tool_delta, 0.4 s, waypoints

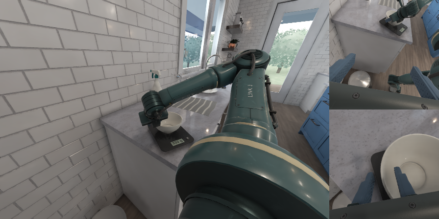R -52 294 456, -7 76 64, 94 -16 29, 40. L -370 89 64, 52 55 65, 81 -5 -59, 110. Camera 1285, 0 44 90, 100 0 0

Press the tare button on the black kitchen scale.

R509511460501496500500
